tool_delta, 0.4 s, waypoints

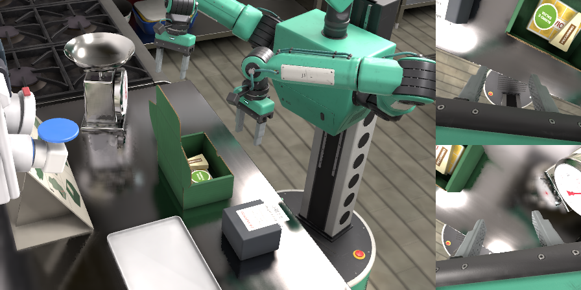R -96 906 1560, -12 97 -22, -92 -3 38, 70. L 128 925 1283, -5 100 -4, -63 0 78, 63. Base. Camera 1115, 3 60 80, 100 -5 0

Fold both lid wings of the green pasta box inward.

R499501500 L500501500 B484404601
